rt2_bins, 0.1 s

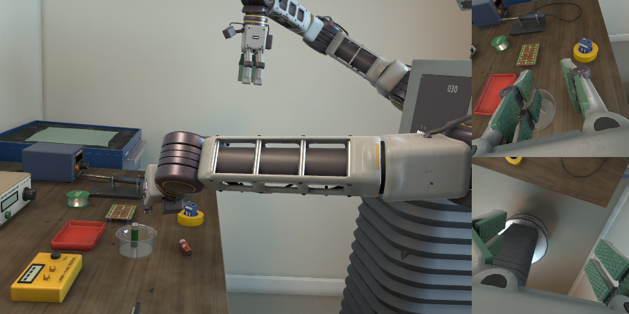R 562 -166 339, 0 0 -100, 0 -100 0, 112. L 754 165 112, 19 -81 -55, -97 -26 4, 40. Camera 695 908 389, -11 -97 -23, -99 8 10

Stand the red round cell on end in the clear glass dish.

0 128 128 128 128 128 128 0 123 124 127 149 134 126 164
